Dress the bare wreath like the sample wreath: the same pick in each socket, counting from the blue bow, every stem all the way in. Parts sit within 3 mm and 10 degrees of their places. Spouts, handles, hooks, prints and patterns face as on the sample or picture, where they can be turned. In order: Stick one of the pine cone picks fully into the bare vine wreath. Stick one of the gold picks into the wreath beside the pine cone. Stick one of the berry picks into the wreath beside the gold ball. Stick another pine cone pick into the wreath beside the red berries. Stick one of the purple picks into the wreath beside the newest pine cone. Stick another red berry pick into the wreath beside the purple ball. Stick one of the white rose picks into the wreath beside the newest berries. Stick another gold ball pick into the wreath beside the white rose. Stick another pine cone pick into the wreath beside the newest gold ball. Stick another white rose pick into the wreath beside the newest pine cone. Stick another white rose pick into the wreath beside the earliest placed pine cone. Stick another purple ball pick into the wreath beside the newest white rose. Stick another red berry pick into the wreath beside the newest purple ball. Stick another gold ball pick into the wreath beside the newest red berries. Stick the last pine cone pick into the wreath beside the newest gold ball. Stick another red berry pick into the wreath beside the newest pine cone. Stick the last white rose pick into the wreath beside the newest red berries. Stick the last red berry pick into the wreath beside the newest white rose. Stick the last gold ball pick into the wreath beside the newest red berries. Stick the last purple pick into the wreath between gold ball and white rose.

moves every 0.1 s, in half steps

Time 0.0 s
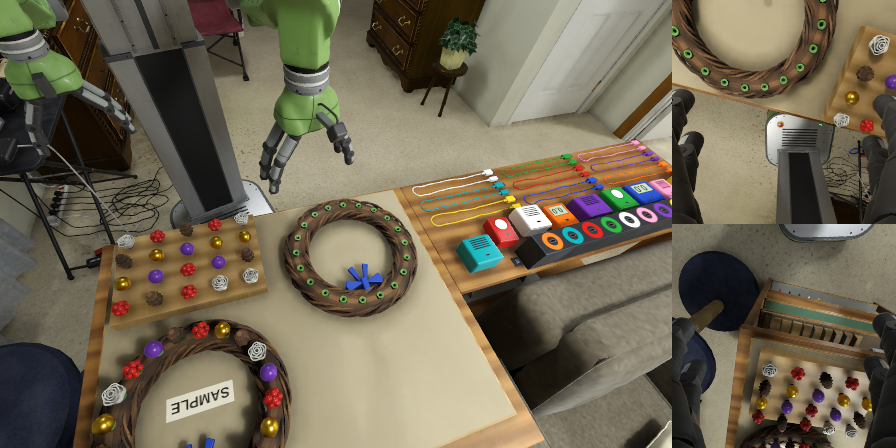C554 R387605373500600500585500553126t518426647i518574647m482574647r482426647e350570435 L496598350500600500415500447126t518574647i518426647m482426647r482574647e465550419

R500498503 L500498503
B501502499
R499500501 B504508497
B508516494
B512525492
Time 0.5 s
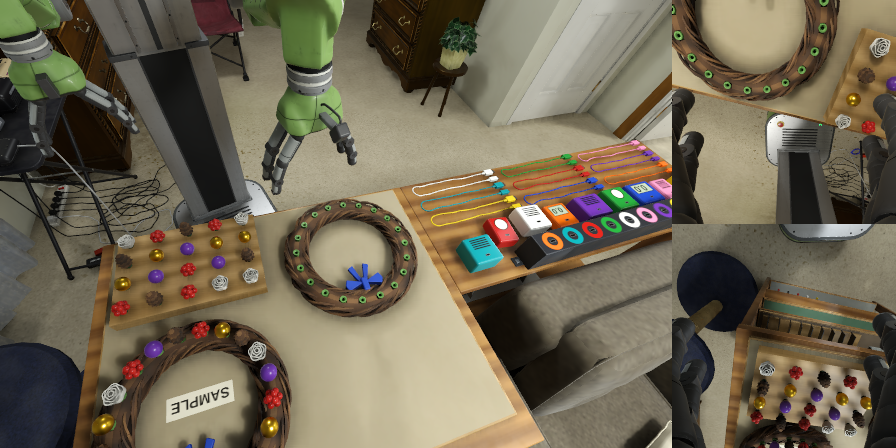C554 R389606374501600500586499552126t518426647i518574647m482574647r482426647e354570436 L498597349501600500414501448126t518574647i518426647m482426647r482574647e468550419

B516533489
B519540487
B522546484
B525552482
B527556480
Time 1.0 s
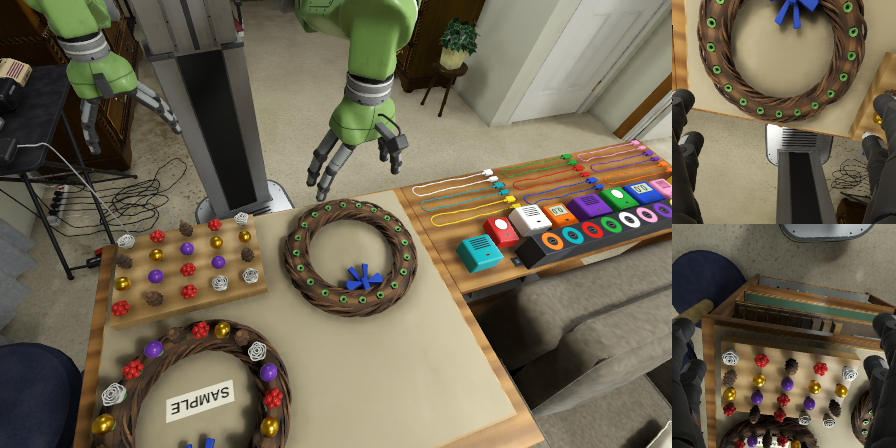C554 R411606376500600500588500547126t518426647i518574647m482574647r482426647e376570440 L518598346500600500412500453126t518574647i518426647m482426647r482574647e490550417

B529559479
B531562478
B532564478
B531564478
B531564478
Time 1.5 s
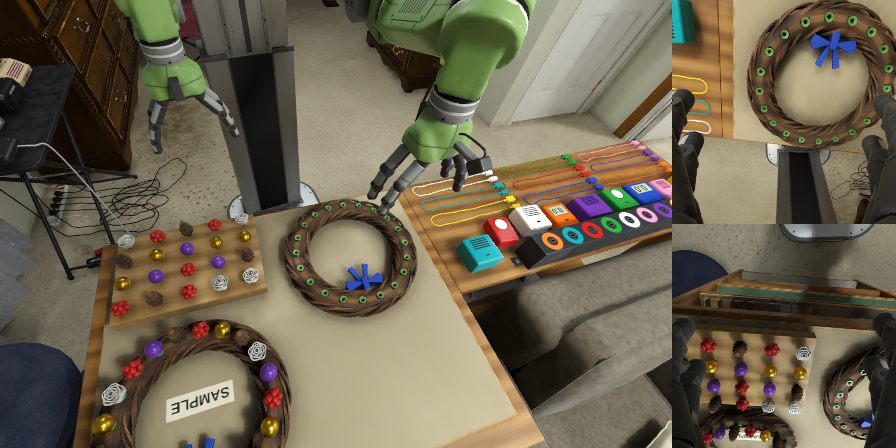C554 R441606377500600500592500539126t518426647i518574647m482574647r482426647e410570444 L545598338500600500408500461126t518574647i518426647m482426647r482574647e522550412

B530562479
B529559480
B527554481
B525549482
L493498501 B521544484
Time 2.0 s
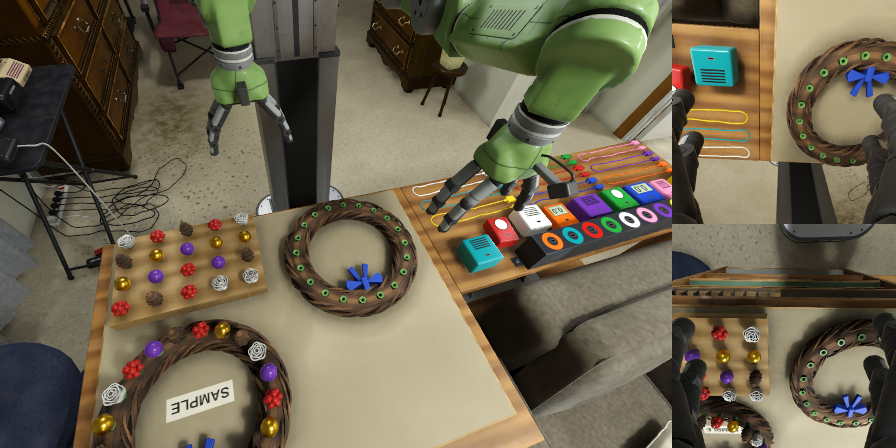C554 R467605376500600500594500533126t518426647i518574647m482574647r482426647e442570445 L568598330500600500406500467126t518574647i518426647m482426647r482574647e551550405

B518538487
B515531490
B511523492
B507515495
hold
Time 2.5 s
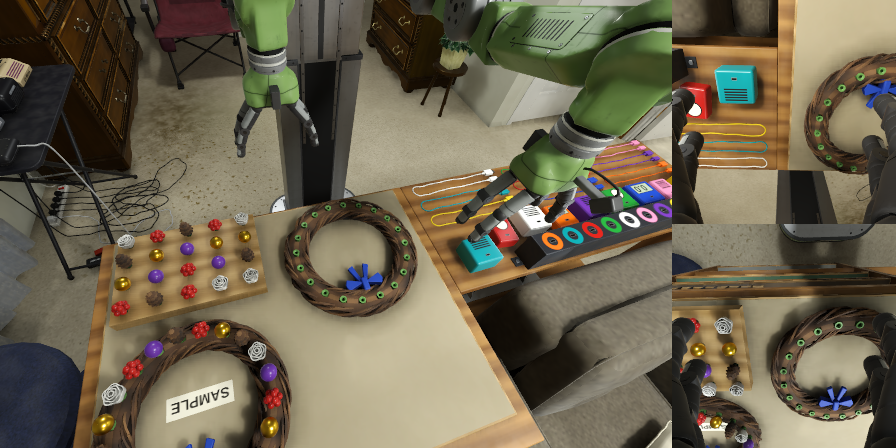C554 R479605375500600500595500530126t518426647i518574647m482574647r482426647e457570445 L578598326500600500405500470126t518574647i518426647m482426647r482574647e565550401

hold
hold
hold
hold
hold
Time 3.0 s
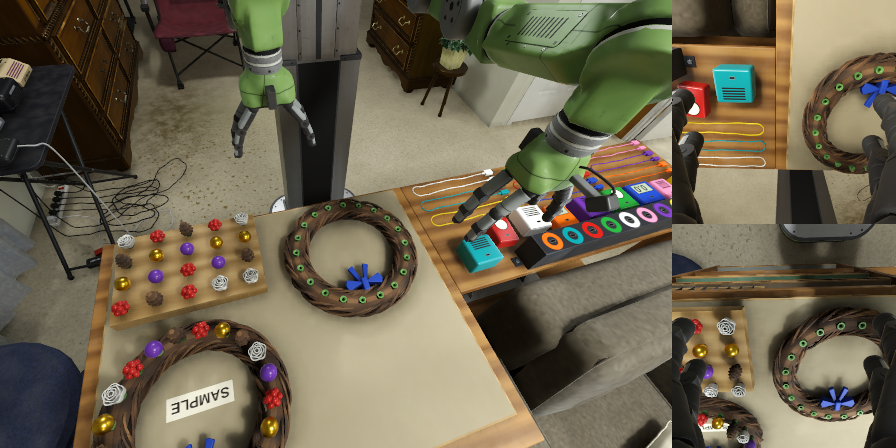C554 R477606375500600500595500530126t518426647i518574647m482574647r482426647e458570445 L577598326500600500405500470126t518574647i518426647m482426647r482574647e565550401

hold
hold
hold
hold
R499500499500502500500t500502500i500498500m500498500r500502500 L516498507500494500500
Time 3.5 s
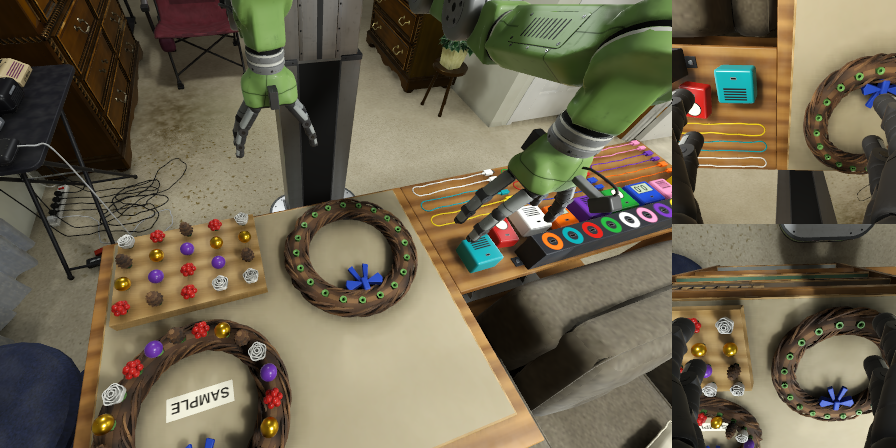C554 R478606375500600500595500530126t518426647i518574647m482574647r482426647e458570445 L578598326500600500405500470126t518574647i518426647m482426647r482574647e565550401

R500502494500506500500t500508500i500492500m500492500r500508500 L538498513500490500500
R504504490500508500500t500512500i500488500m500488500r500512500 L565500520500488500500
R506506486500508500500t500511500i500489500m500489500r500511500 L583500524500486500500
R504508482500506500500t500508499i500489499m500489499r500511499 L588500525500486500500
R504510479500506500500t500506500i500489500m500489500r500511500 L578498524500488500500
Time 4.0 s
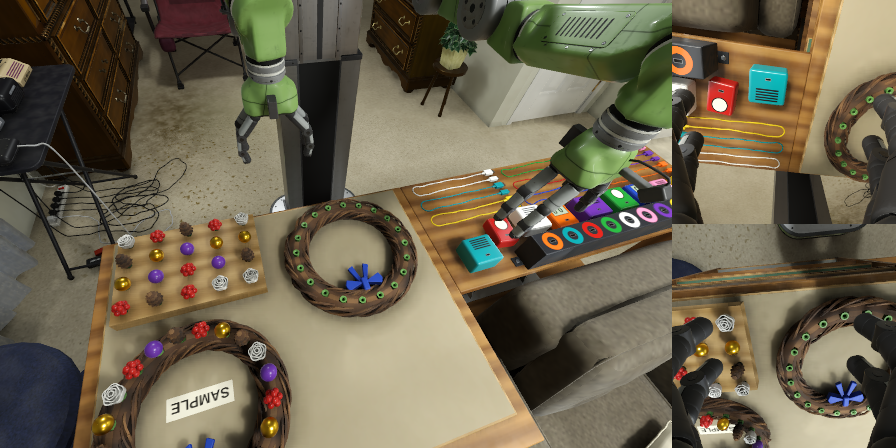C554 R479607371500600501597500524101t518441647i518558647m482558647r482442647e459572441 L596598331500600500409500458126t518574647i518426647m482426647r482574647e573551403

R504512473499508499500t500505500i500489500m500489500r500511500 L558498518500488500500
R503512472497508500500t500506500i500488500m500488500r500512500 L540498514500488500500
R503512469499508501500t500507500i500489500m500489500r500511500 L520498508500492497500
R503512469500506500500t500508500i500489500m500489500r500511500
R504514470500506500500t500509500i500488500m500488500r500512500 L499498501
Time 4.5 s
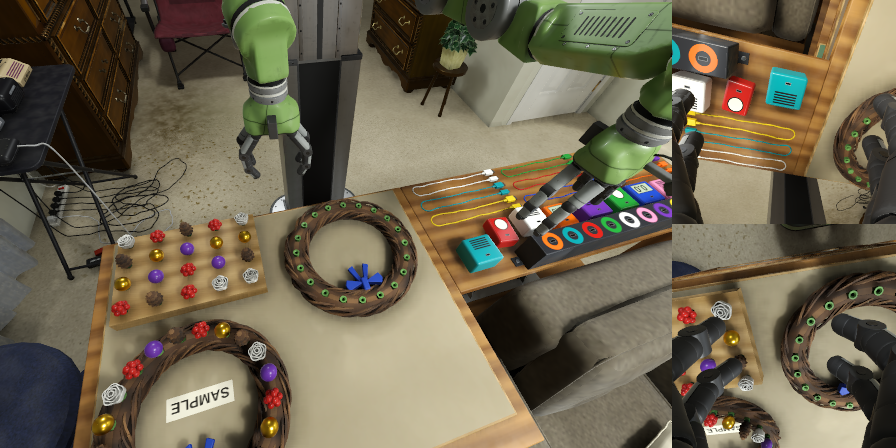C554 R480611363500600501599500517075t518451647i518542647m482542647r482458647e461575433 L604598333500600500412500452126t518574647i518426647m482426647r482574647e577551404

R504512470499506499500t500509500i500488500m500488500r500512500e508508472
R501512470499508499500t500509500i500488500m500488500r500512500e507504473
R501512470497508500500t500508500i500488500m500488500r500512500e506502475
R499514470499508501500t500511500i500488500m500488500r500512500e506502475
R497514472500506500500t500512500i500487500m500487500r500513500e504500473
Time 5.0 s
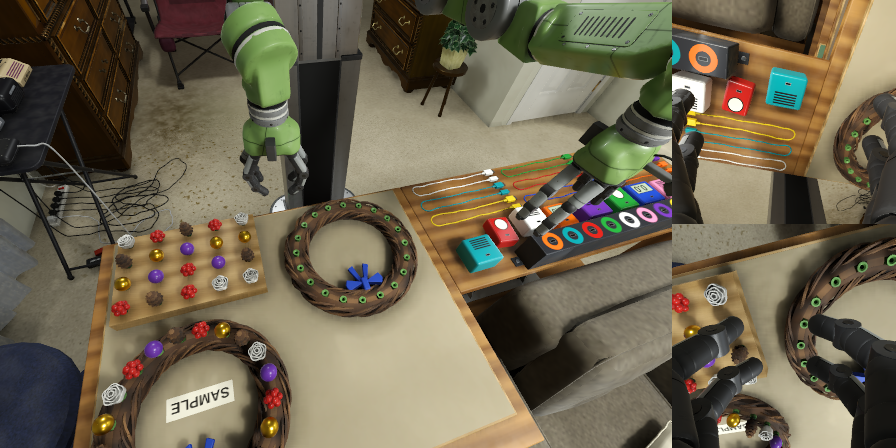C554 R481615354500600501599500510043t518465647i518524647m482524647r482476647e463576426 L604598333500600500412500452126t518574647i518426647m482426647r482574647e577550404

R493514470499506499500t500512500i500493500m500493500r500507500e504500476
R493514470497508500500t500512500i500494500m500494500r500506500
R489514472497508500500t500512500i500496500m500496500r500504500
R486514475500508500500t500503499i500494498m500494498r500506498
R484514476500506500500t500511496i500481493m500481493r500519493
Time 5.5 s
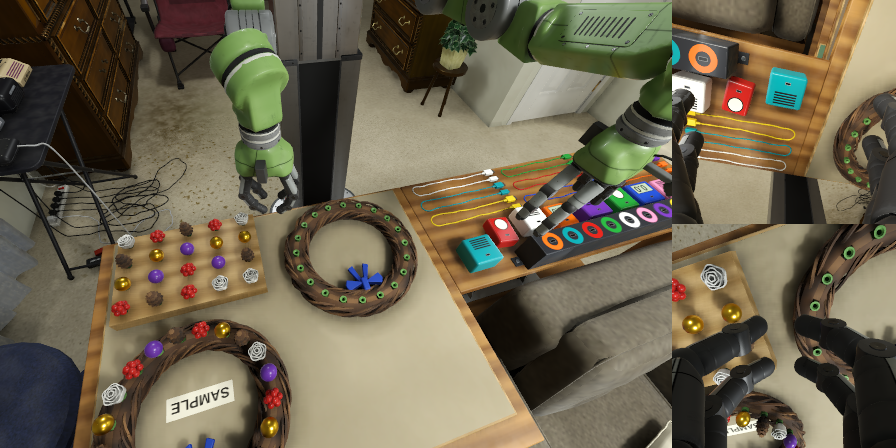C554 R478619346500600501600500504018t518480646i518515646m482515646r482485646e463577419 L604598333500600500412500452126t518574647i518426647m482426647r482574647e577550404

R482516476500506500500t500504500i500499500m500499500r500501500
R477514477497508500500t500507499i500493498m500493498r500507498
R477514480497508500500t500497502i500509503m500509503r500491503
R476514482500506500500t500499501m500506502r500494502
R477514480500506500500
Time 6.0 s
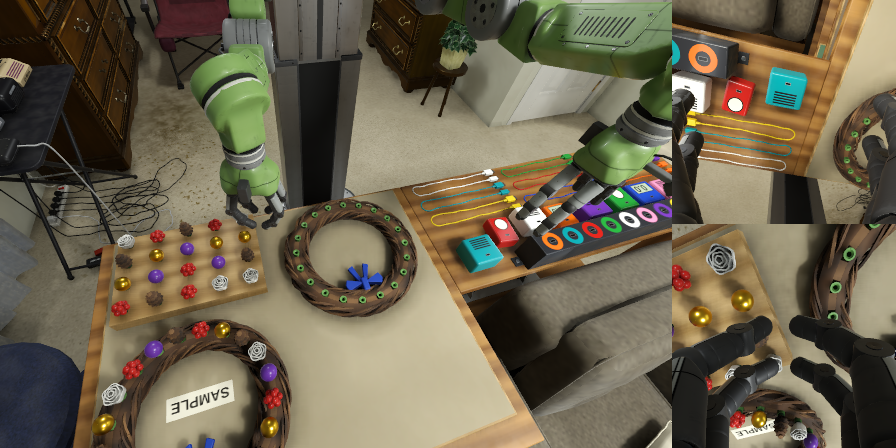C554 R473623340500600501600500498011t518484646i518512645m482512646r482488646e463579415 L604598333500600500412500452126t518574647i518426647m482426647r482574647e577550404

R476514479499508501500
R476514482499508501500
R476514482499508499500
R479516484499506499500
R480518486499506501500
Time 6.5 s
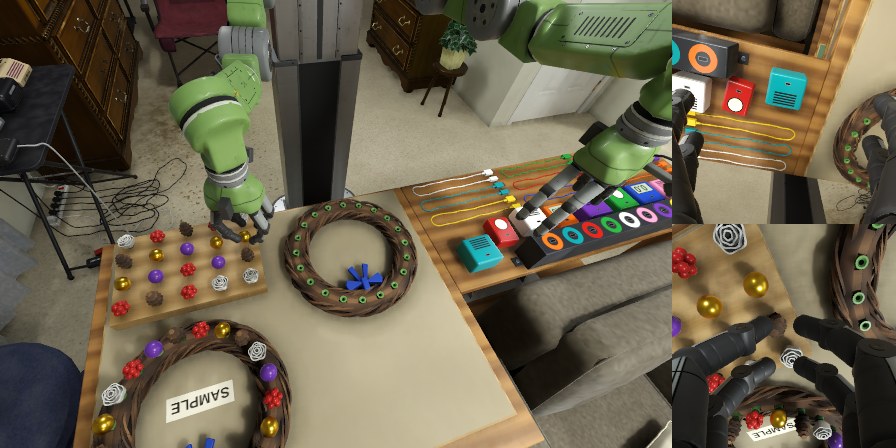C554 R466628334500600500600500491014t518485647i518515646m482515647r482485647e462581410 L604598333500600500412500452126t518574647i518426647m482426647r482574647e577550404

R484520490499508501500
R489520492500508500500
R493518496500508500500
R496516499500506500500
R497512500497506500500
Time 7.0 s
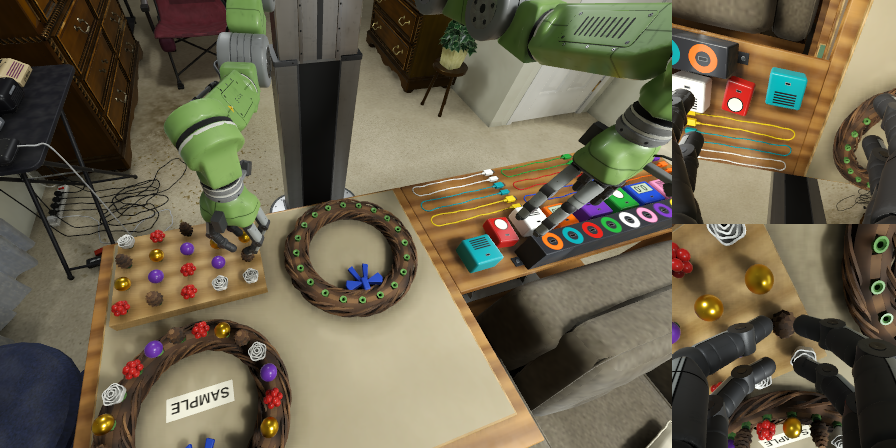C554 R464633332500600500599500484014t518485647i518515646m482515647r482485647e461583408 L604598333500600500412501452126t518574647i518426647m482426647r482574647e577550404

R497510500497508500500
R500508503500506500500
R500502503500504500500
hold
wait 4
R500498503 L499496504
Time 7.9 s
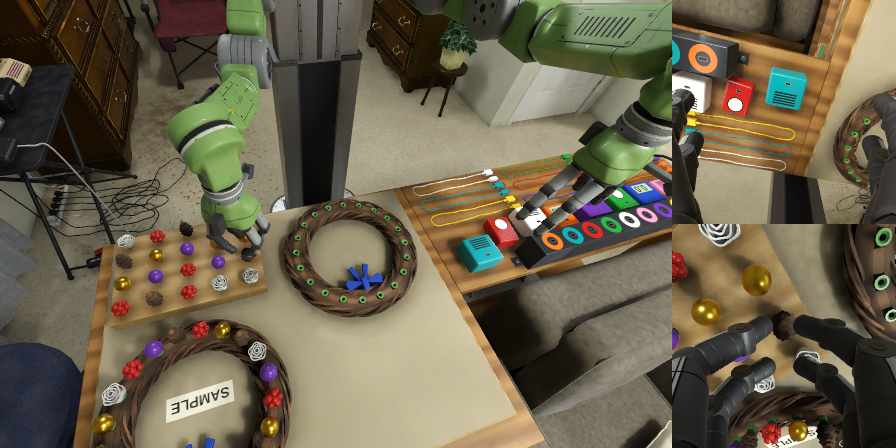C554 R464635332500600500598500480014t518485647i518515646m482515647r482485647e461584409 L604598333500600500412500452126t518574647i518426647m482426647r482574647e577550404

L500496506
hold
hold
hold
R499512501
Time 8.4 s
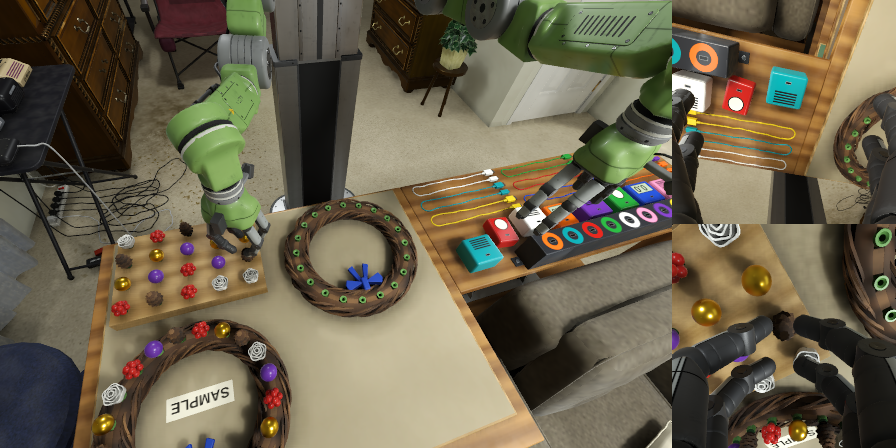C554 R464635332500600500598500480014t518485647i518515646m482515647r482485647e461584409 L604598333500600500412500452126t518574647i518426647m482426647r482574647e577550404

R499526501
R500532503
R500532503
R499528501
R500524503t500503500i500498500m500497500r500503500
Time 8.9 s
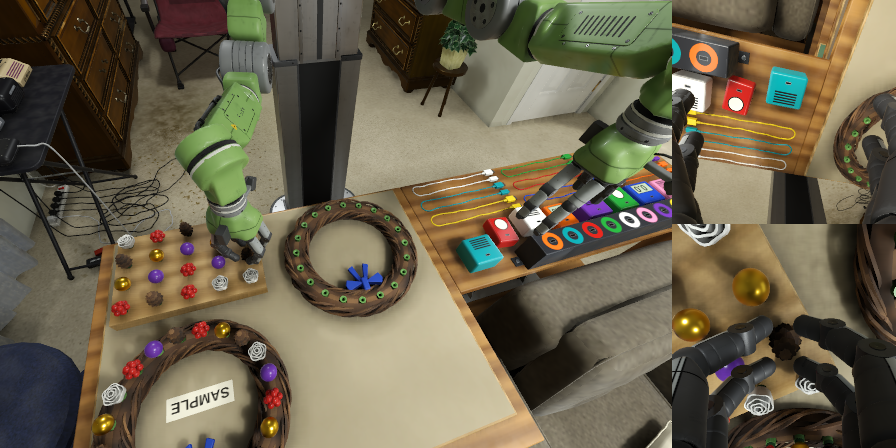C554 R464643332500600500598500480014t518485647i518515646m482515647r482485647e461587409 L604598333500600500412501452126t518574647i518426647m482426647r482574647e577550404

R500516503t500505500i500496500m500495500r500505500
Rt500505500m500495500r500505500
R499502501t500505500i500496500m500495500r500505500
Rt500505500i500496500m500494500r500505500
Rt500505500i500496500m500494500r500506500
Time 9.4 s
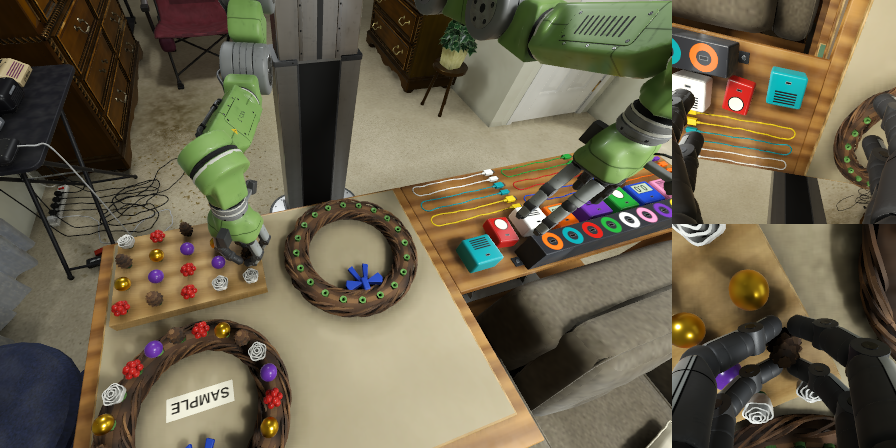C554 R464645332500600500598500480002t518492647i518510646m482509647r482492647e461588410 L604598333500600500412500452126t518574647i518426647m482426647r482574647e577550404

R500498503t500499500i500496500m500500499
Ri500495500m500501499
R500496503t500502500i500499500m500497499r500503499
R500484503t500507498i500496498m500490497r500506497
R500466503t500508497i500496497r500507496
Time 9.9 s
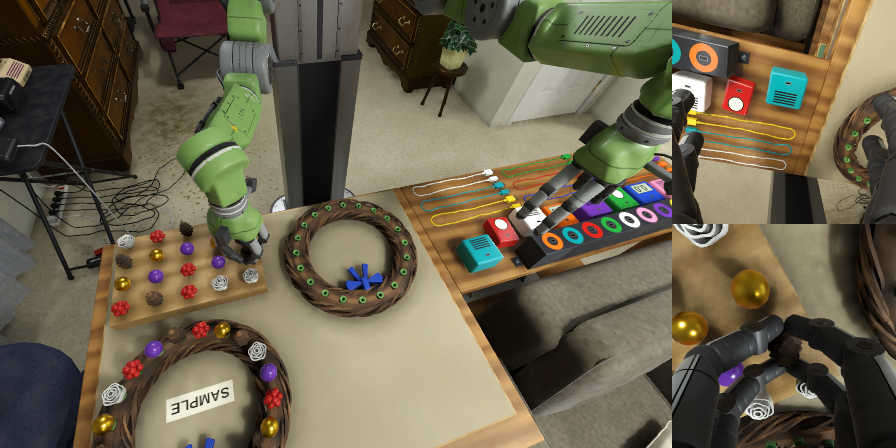C554 R464643332500600500598500480000t519493647i518508647m482507647r482494647e461587410 L604598333500600500412501452126t518574647i518426647m482426647r482574647e577550404

R499446501i500493496m500490496r500508496
R503430503i500493497
R520420511t500504499i500494498m500492497
R541424524
R568448537i500493498
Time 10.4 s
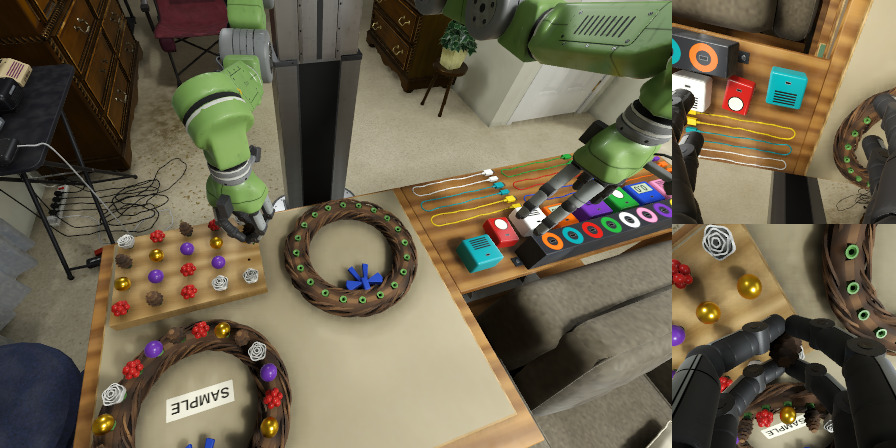C554 R470625335500600499598500480000t519494647i518508647m482507647r482494647e462582410 L604598333500600500412501452126t518574647i518426647m482426647r482574647e577550404

R588476548t499504498i500493497
R599494554m500491497
R599500554e520502523
R599500554e518502518
R599500554e520504514
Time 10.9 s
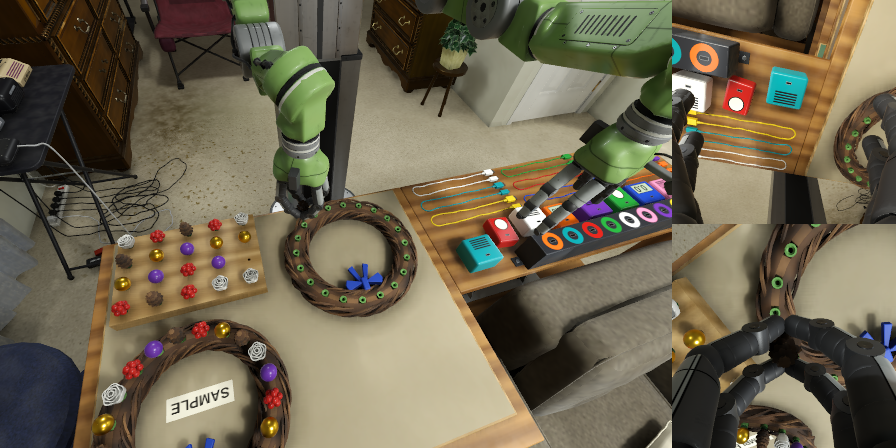C554 R496623349499600499598501480000t519494647i518508646m482506647r482494647e467582418 L604598333500600500412501452126t518574647i518426647m482426647r482574647e577550404

R599500554e520504508
R598500552
R596500554
R596498554
R596498551
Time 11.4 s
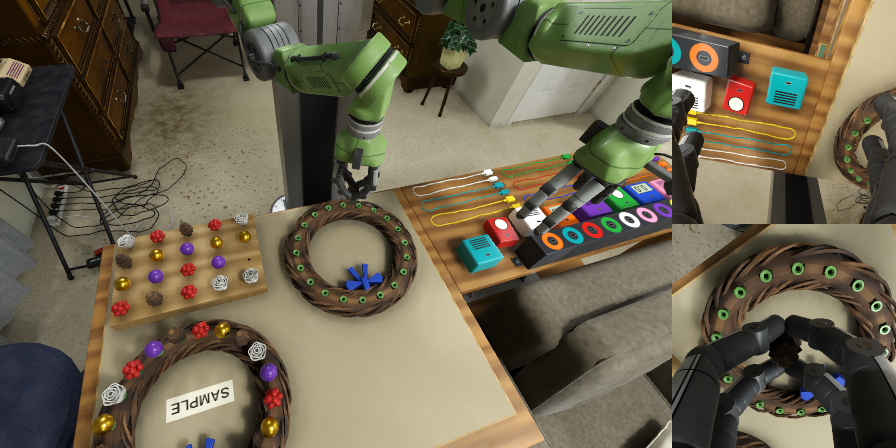C554 R522623363499600499598501480000t519494647i518508646m482506647r482494647e473583420 L604598333500600500412501452126t518574647i518426647m482426647r482574647e577550404

R591502548
R567512538
R541518524
R517514511
Ri500495498m500494497r500507497
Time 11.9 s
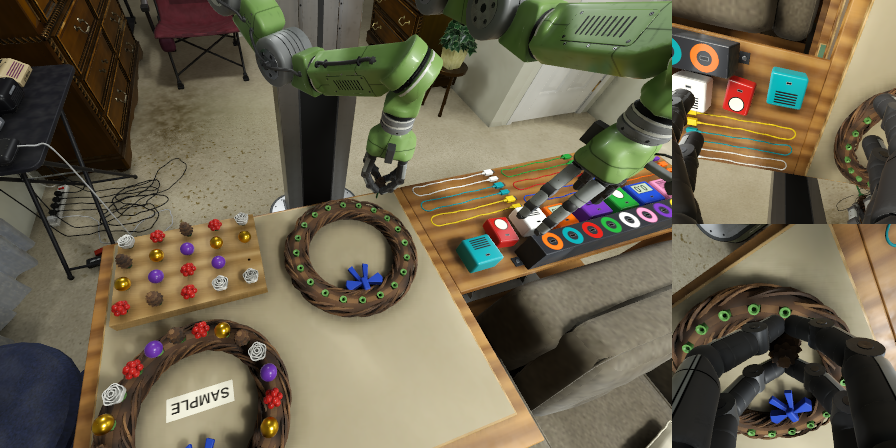C554 R535627370499600500598501480000t519494647i518508646m482506647r482493647e479585419 L604598333500600500412500452126t518574647i518426647m482426647r482574647e577550404

hold
hold
Rm500493497 L497498503
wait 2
R497498500
hold
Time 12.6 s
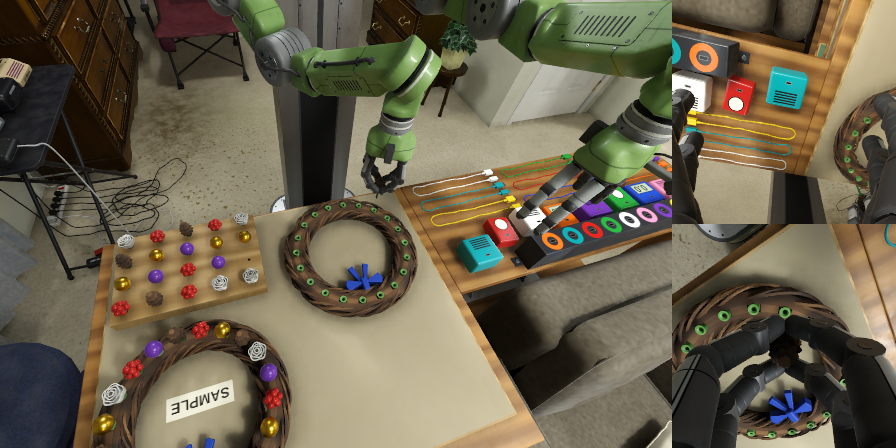C554 R534627369500600500598500480000t519494646i518508646m482506647r482494647e479585419 L604598333500600500412500452126t518574647i518426647m482426647r482574647e577550404

hold
R499500501
hold
R500506500500492500500
R500520500500478500500
R499534499500468500500
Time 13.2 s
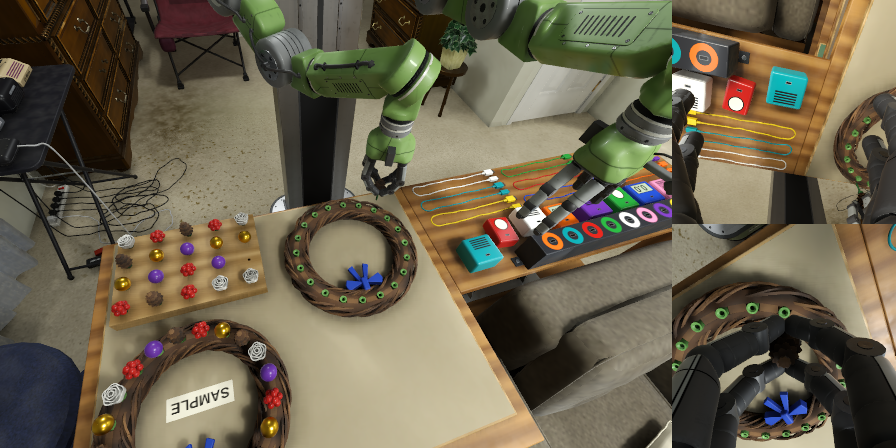C554 R535629369500600500599500487000t519494646i518508646m482506647r482494647e479586419 L604598333500600500412500452126t518574647i518426647m482426647r482574647e577550404

R499540501500464500500
R499538501500472500500
R499530501499486499500
R499520501
R499514501
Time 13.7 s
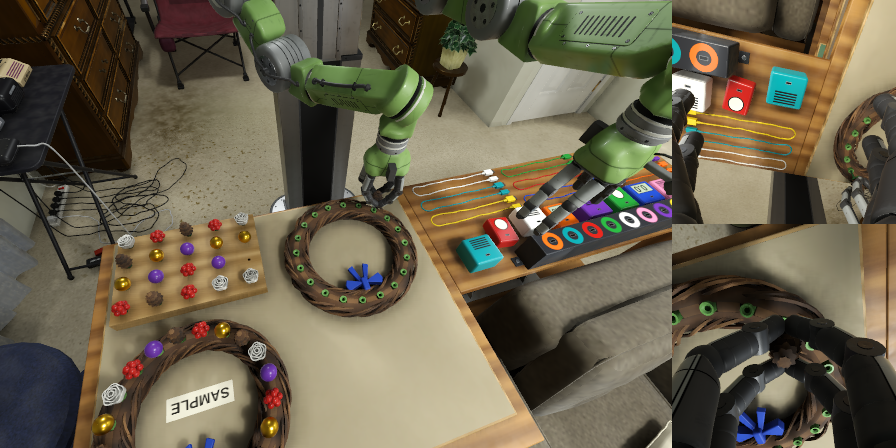C554 R535637369500600500600500507000t519494646i518508646m482506647r482494647e478589420 L604598333500600500412500452126t518574647i518426647m482426647r482574647e577550404

R497510503t500502499i500496499m500495498r500506498
R497506503t500497500i500501500m500500499r500500499
Rt500492500i500506500m500507499r500493499
Rt499491500i500507500m500509500r500491500
Rt499492500i500508500m500509500r500491500
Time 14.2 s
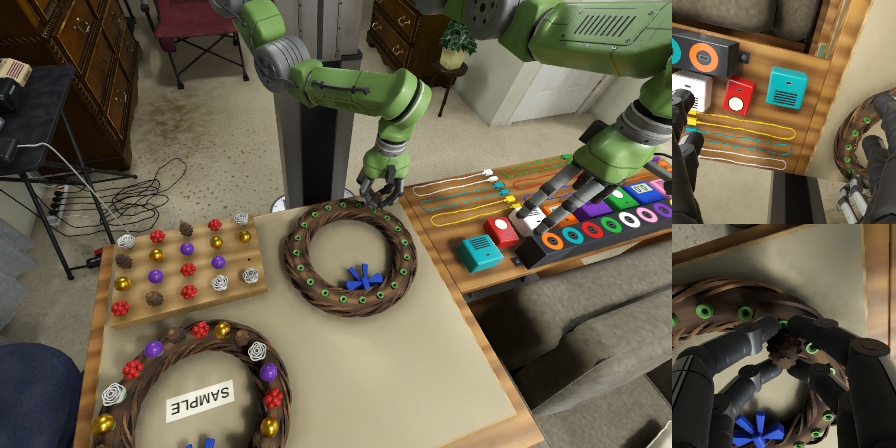C554 R535639369500600500600500506008t519488646i518512646m482511646r482489646e478590420 L604598333500600500412500452126t518574647i518426647m482426647r482574647e577550404

Rt500496500
Rt500499500i500502500m500502500r500498500
hold
hold
hold
R499472501
